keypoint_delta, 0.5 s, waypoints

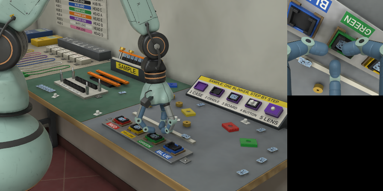R 45 489 977, 8 99 -10, -64 13 76, 23, tips 0 -20 133, 17 10 133, -17 10 133. Base. Camera 1327, 0 36 93, 100 0 0

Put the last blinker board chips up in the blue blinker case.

R590497513487508521477497527t500498500i503502500m498502500
